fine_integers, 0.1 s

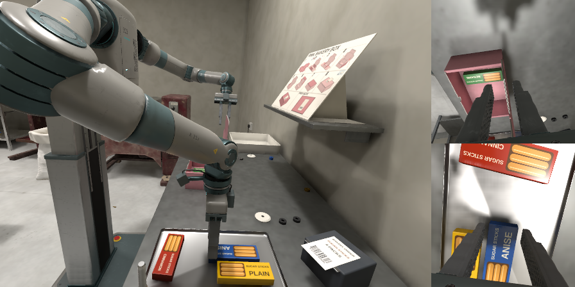R 461 -442 47, 0 0 -100, 4 100 0, 56. L 543 237 248, -4 -42 -91, 100 -6 -2, 30. Base. Camera 418 -889 461, 7 96 -28, 100 -6 6
46064,-44214,4654,-564,-31391,18,5587,54324,23741,24824,20488,19364,-4720,3021,0,0,0

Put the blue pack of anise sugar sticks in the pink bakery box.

46060,-44239,2077,-516,-31412,77,5587,54347,23738,24816,20490,19368,-4724,3021,3,2,2
